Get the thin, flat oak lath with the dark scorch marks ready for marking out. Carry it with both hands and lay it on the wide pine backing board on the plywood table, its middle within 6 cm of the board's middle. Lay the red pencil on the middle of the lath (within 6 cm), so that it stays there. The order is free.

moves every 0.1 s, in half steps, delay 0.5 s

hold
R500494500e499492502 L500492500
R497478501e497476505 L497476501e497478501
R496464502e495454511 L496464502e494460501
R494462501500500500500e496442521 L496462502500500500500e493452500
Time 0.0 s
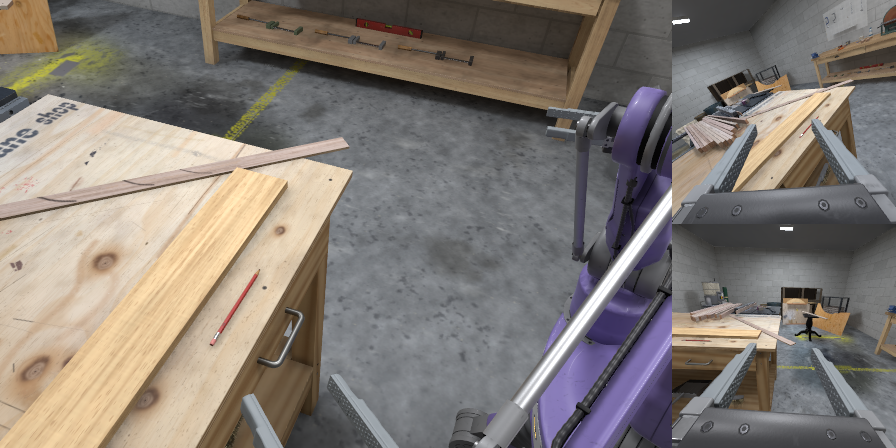C542 R612629475406507533533506594080e607583390 L497614319451515586585529543080e598574334

R497468501e497446524 L497470501e493458500
R502484501e498466518 L503486499e493474500
L507500497
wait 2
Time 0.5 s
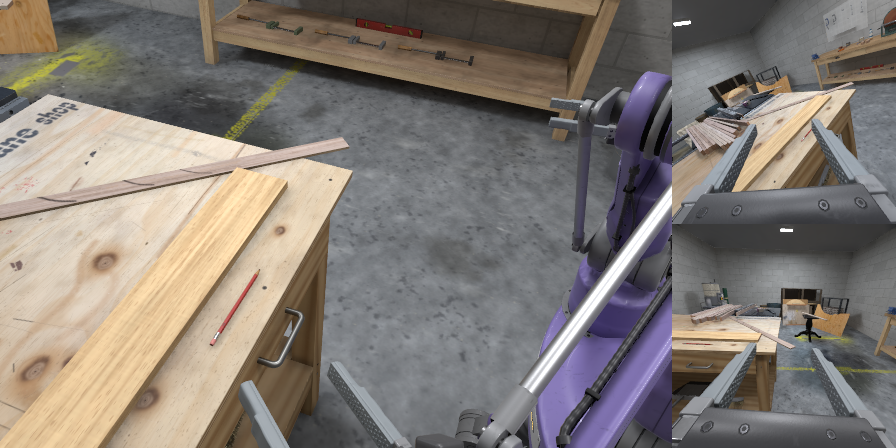C542 R612623476406507533533506594080e605578391 L497607319451515586585529543080e598569334

R500498500
hold
R496500502 L490500508
R497502505499498497500 L477502519501496498500
R493506512499496494500 L457504532503492499500
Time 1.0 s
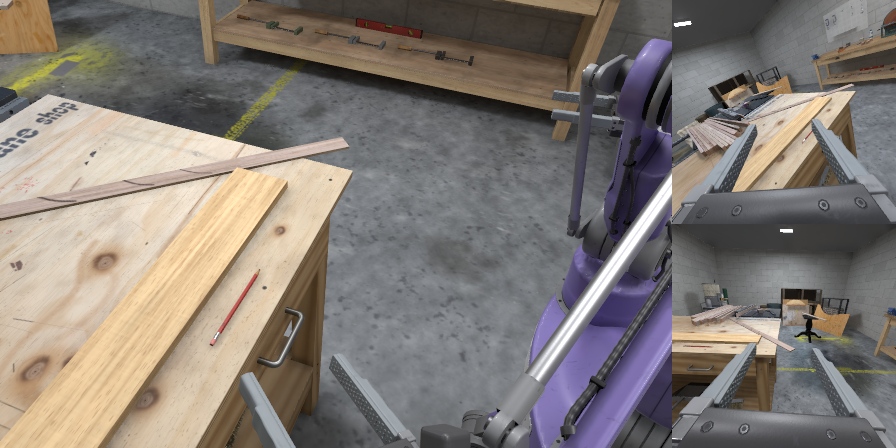C542 R612620476406507533533506594080e605570395 L498605318451515586585529543080e596563334

R487508518500494493500 L442506549504490500500
R483510520500494493500 L432508561506488499500
R481510523501494491500 L427510568506484499500
R480510525501492491500 L429510574506484499500
R479510527501492491500 L433510578507484500500
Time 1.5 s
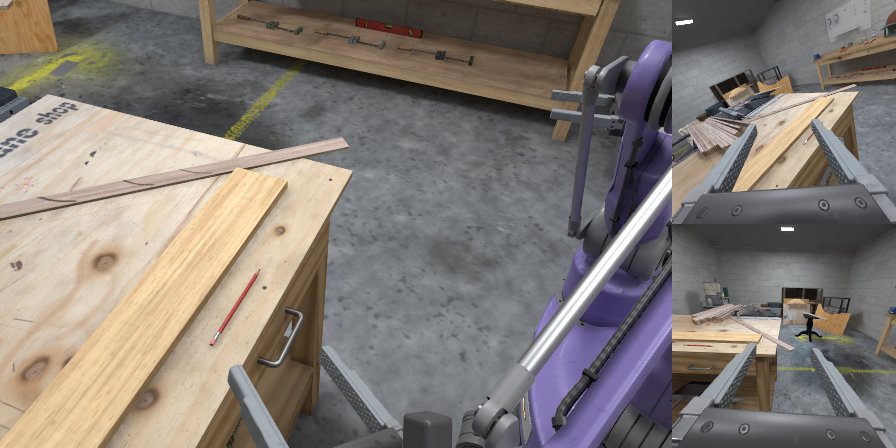C542 R611620477406508532532506594080e606571394 L494605321450515585585528545080e597563334

R476512527499492490500 L435512582507482500500
R473514528500492488500 L439512584508482498500
R473514528500490488500 L445512589508482498500
R470514529500490488500 L452514590508480498500
R467514531500490488500 L457514593507480497500
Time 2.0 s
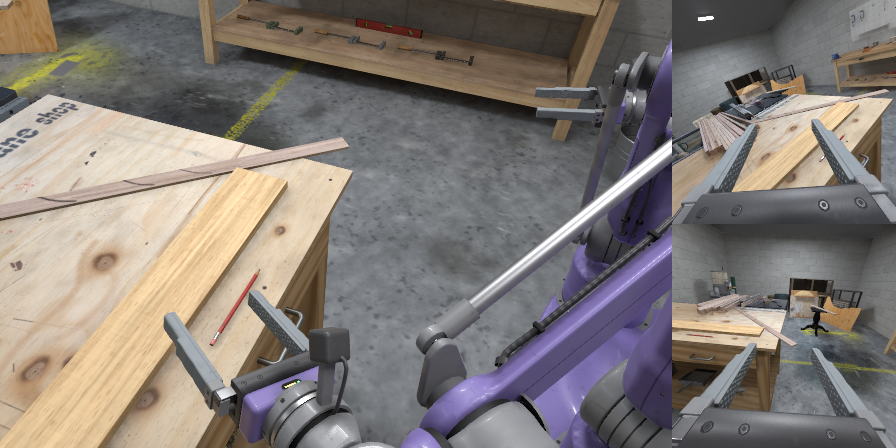C542 R606623483404515525526504597080e612568395 L475608340440511579579525557080e597563335

R464516532500490488500 L461514594508480495500
R461516532501490487500 L465516596509480496500
R458516533501490487500 L471516597508480495500
R454518533501490487500 L478518597507478493500
R451520533501490487500 L482520597508478491500
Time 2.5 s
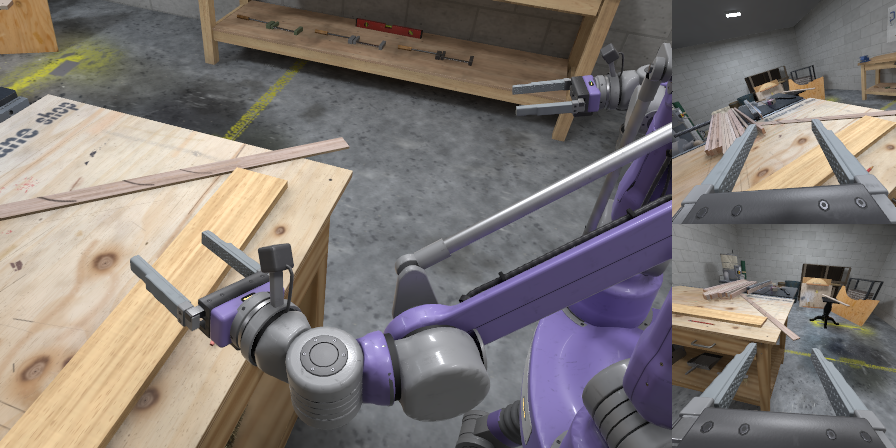C542 R598627491405526516517501599080e619566399 L459612364427506568568519571080e596563335

R459516529502490489500 L487518581505482491500
R472510518502494492500 L492512551503488495500
R482506510501498494500 L496506530503492495500
R484504507500498496500 L497506524501494494500
R485504509500496496500 L498504527502494497500
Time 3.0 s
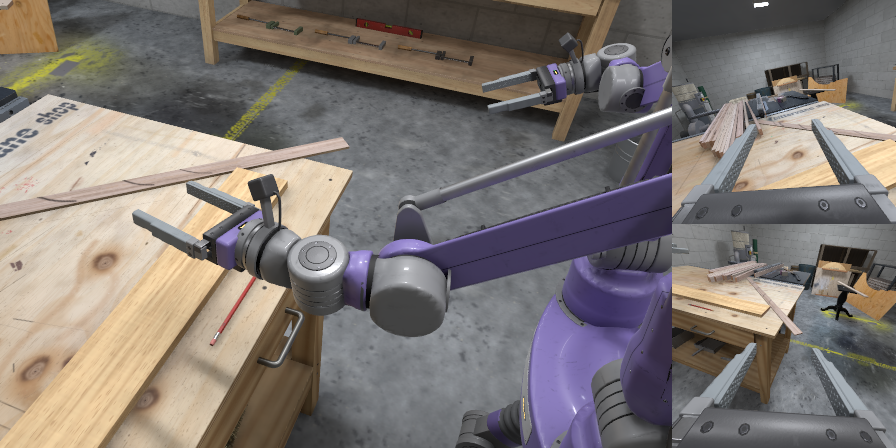C542 R586632500408538506507499600080e625564406 L451616391415506553553509584080e591564336

R484506511500496496500 L497506528502494497500
R484508511500496496500 L497510528500494496500
R475510513500496496500 L496512537501492491500
R456516522501492491500 L495520565501486484500
R438522532502488485500 L496530589502480478500
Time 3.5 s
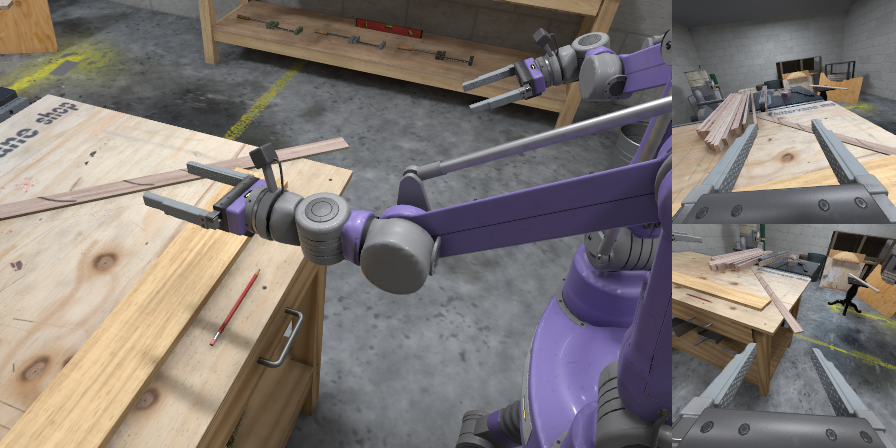C542 R579635504410544502501498600080e627563412 L449619403411509545545504589080e587565339

R429526536502486482500 L496534598500478474500
R426528532502488482500 L496534594499478471500
R426528525502488485500 L501534585500478469500
R425526522504488486500 L506536581500478469500
R425528522503488483500 L508538578497480470500
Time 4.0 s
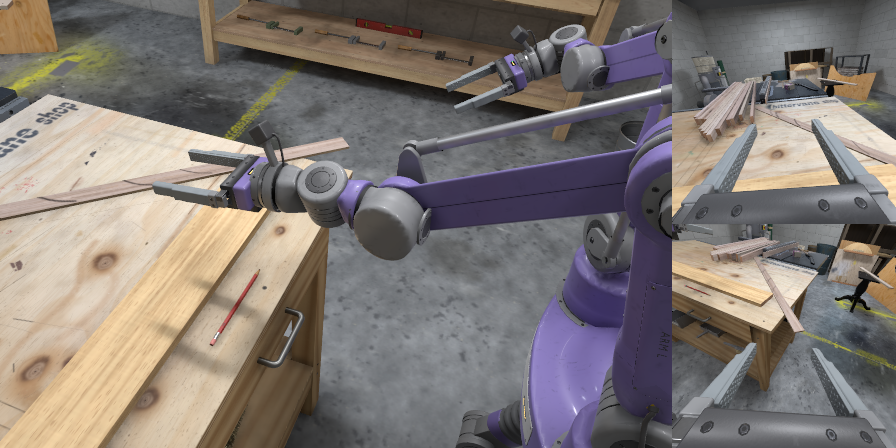C542 R570638509413550497495497600080e627563418 L448623417408518535536499593080e583566344

R425532519503488483500 L509538574497480470500
R423532514502488485500 L512538568499480471500
R423534511502488485490 L517540564500480469490
R425536508504488486500 L522544560498480468500
R424540505504488486500 L527548555497480470500
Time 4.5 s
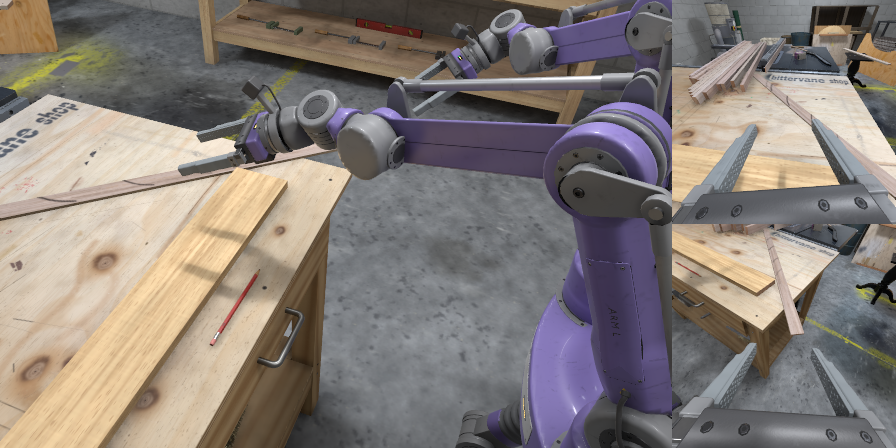C542 R550646517424563488482497598080e623565433 L449633441411543516514492599080e573574359

R423544499502488485500 L533554549497480470500
R426546494502490485500 L538558542499482471500
R436544493504490486500 L537556532499484476500
R449538492504492490500 L534550521498486480500
R463530491502494492500 L528540515498490485500
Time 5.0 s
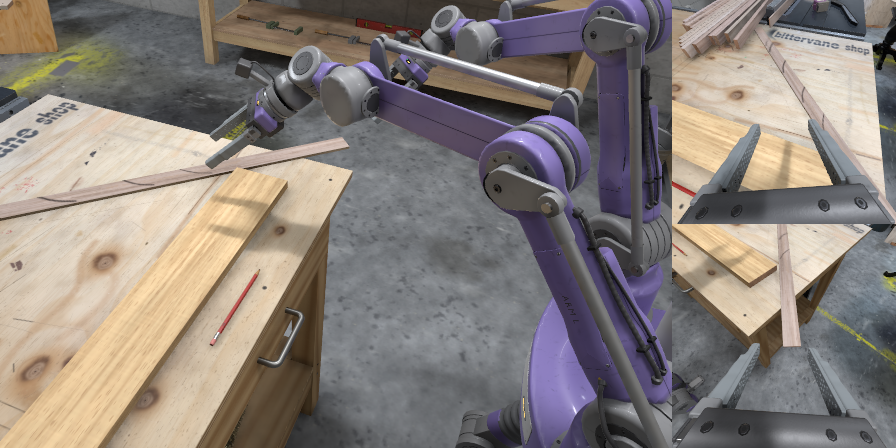C542 R528655520436574481470498595070e613571445 L453644460426568499492493599070e564588377

R477520495 L518526509499494490500
R489510498 L510512504
L502504501501500498500
hold
hold
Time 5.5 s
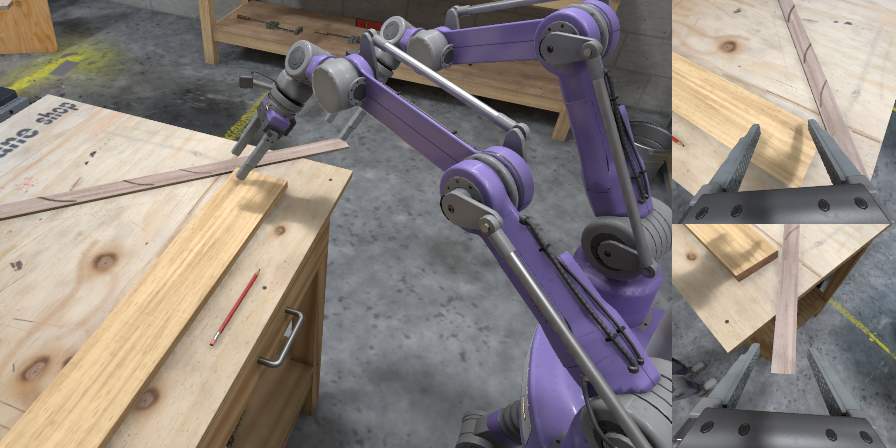C542 R511667519448582478461500592070e601580454 L463659469445583487476499597070e559609392

hold
R498512499500500500496
R495526497
R490530496
R490526496501498498500
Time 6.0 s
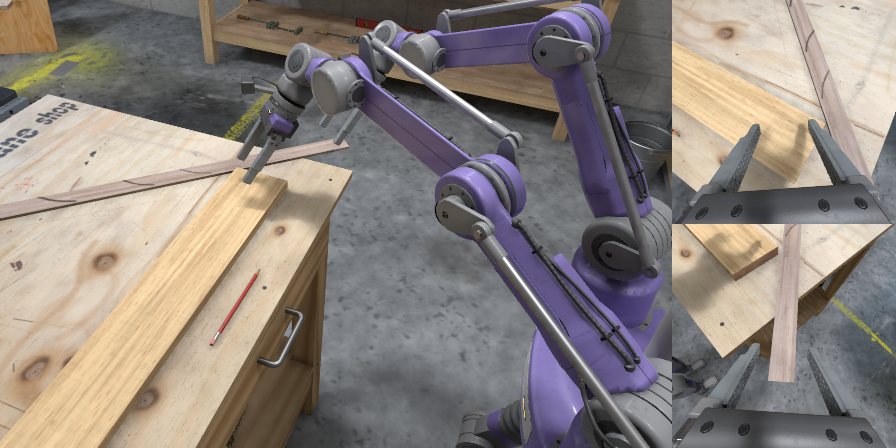C542 R508669518449583477460500592070e599582455 L465662470448584486474500597070e558614394

R493520496
R495512497500500500500
hold
hold
R500500500500500500460
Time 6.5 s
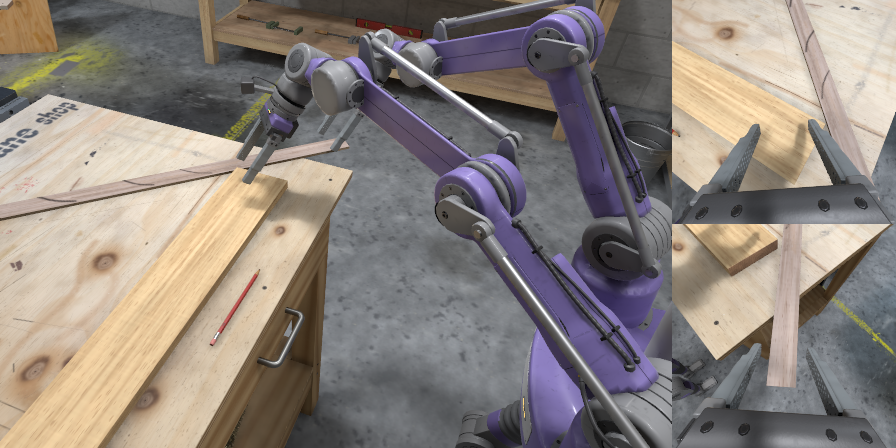C542 R507674518449583477460500592066e598583456 L465662470448584486474500597070e558613394

R500500500500500500460
R500500500500500500460
R500500500500500500460
R500500500500500500490
R500500500500500500490
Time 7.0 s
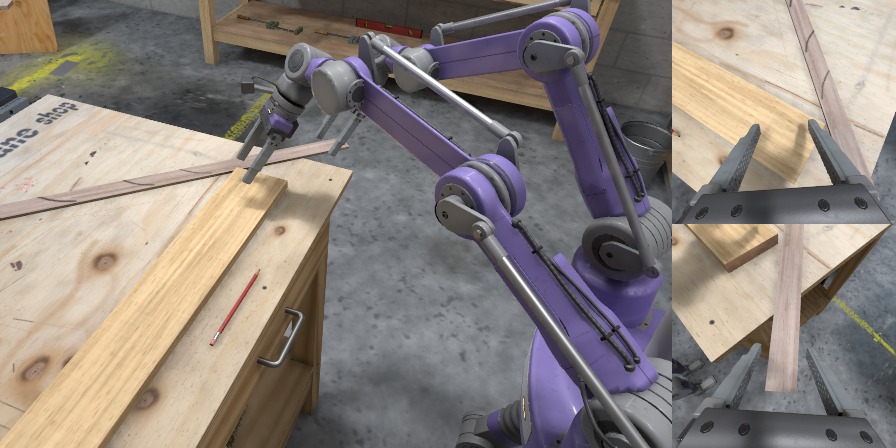C542 R506677517449583477459500591066e596585457 L465662470448584486474500597070e558613394

R500500500500500500490
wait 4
R500490500
R501478498501500498500
R501468494502500497500
R502466489502502497500
R508470479
R513478468501504498500
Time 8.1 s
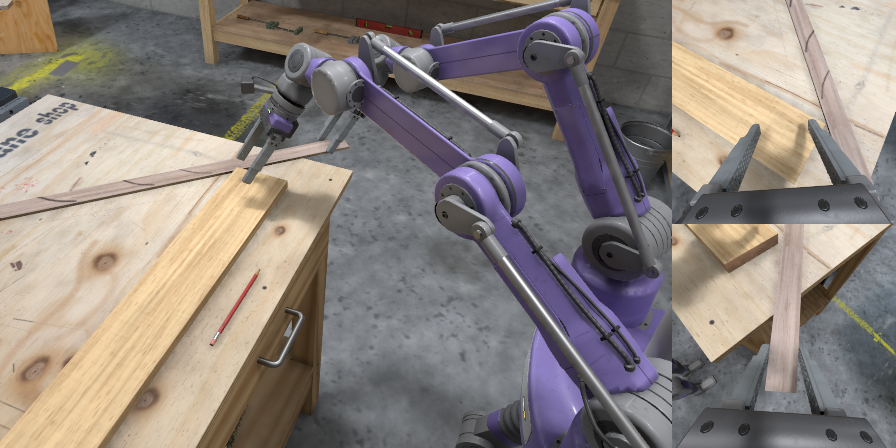C542 R506677517449583478459500591042e596585457 L465662470448584486474500597070e558613394

R520486452501506498500
R525490440498506499500
R526494431498508499500 L501498498
R525498429500508500500
R524498430500506500500
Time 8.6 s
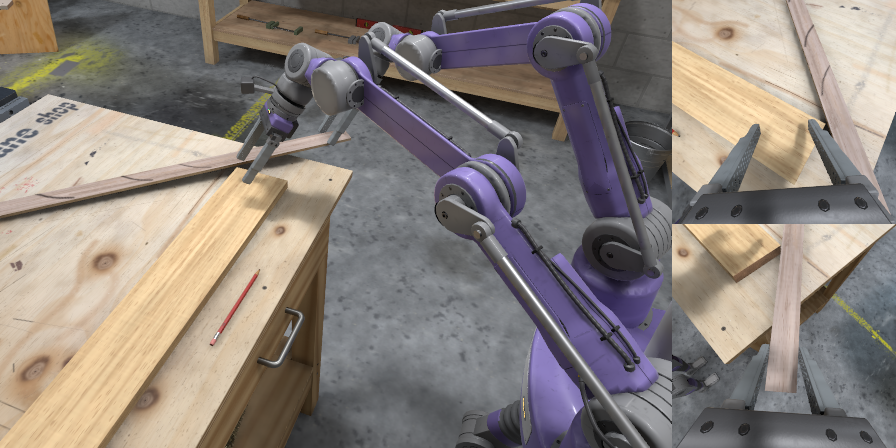C542 R507669515451585479461500592042e599581453 L465662470448584486474500597070e558613394

R521498431498506499500
R518500441498506499500
R514500455500504500500
R507500476
R502500492
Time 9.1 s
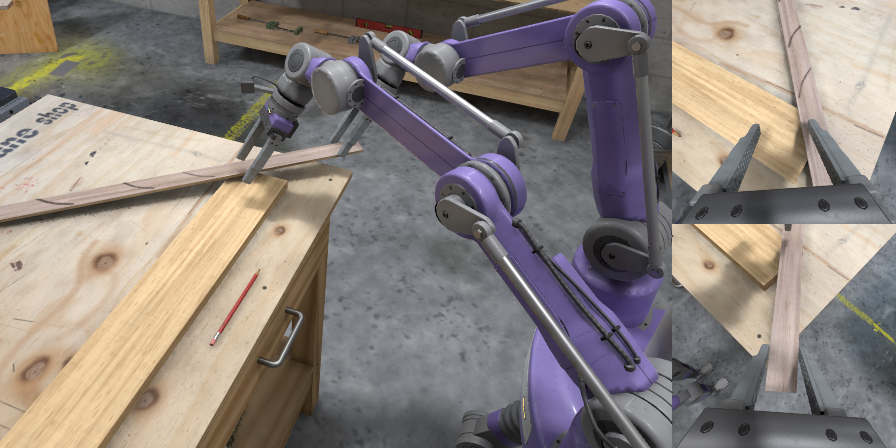C542 R513667498451585484468500595042e607571439 L465662470448584486474500597070e558613394

hold
hold
R500498500500496500500 L497514498500500500496
L493526496
R500500500 L490528496
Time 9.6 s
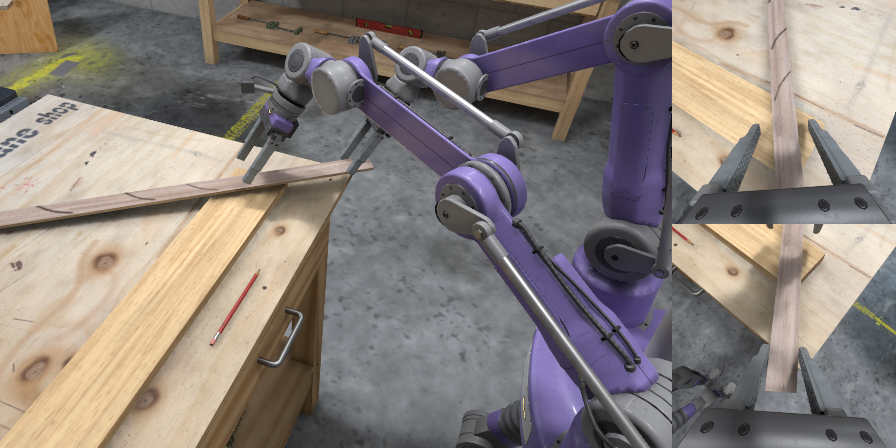C542 R518667484450585487474500597042e614567430 L465662470448584486474500597070e558613394

L490526496
L492520498
L497512498
L500506500
L500502500
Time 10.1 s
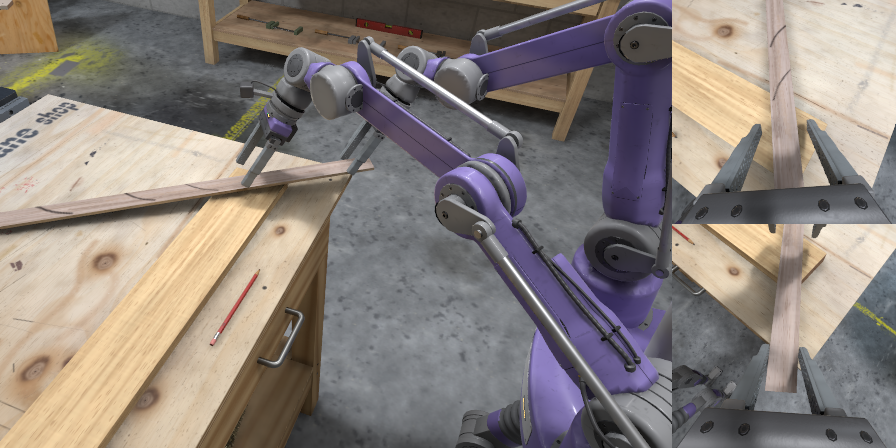C542 R518667484450586486473500596042e614567430 L464665469448584486474500597066e558613394

L500500500500498500460
L500500500500498500460
L500500500500500500460
L500500500500500500460
L500500500500500500490
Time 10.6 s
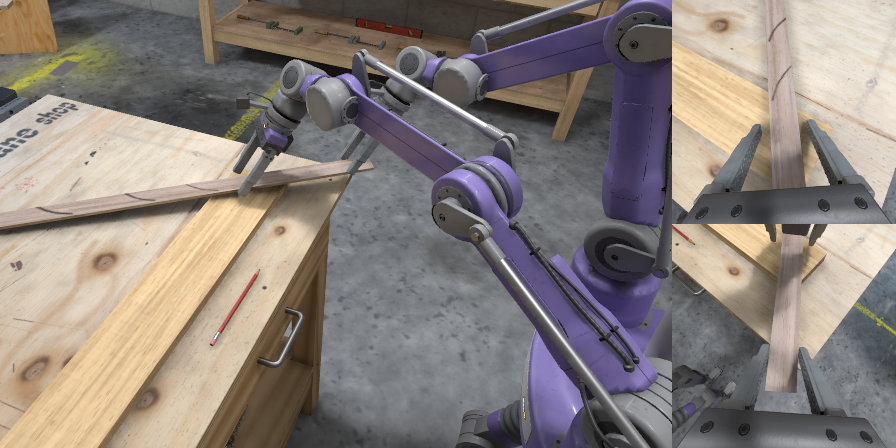C542 R518667484450585486473500596042e614567430 L462669469448584486474500597066e557614394

L500500500500500500490
L500500500500500500490
hold
hold
hold
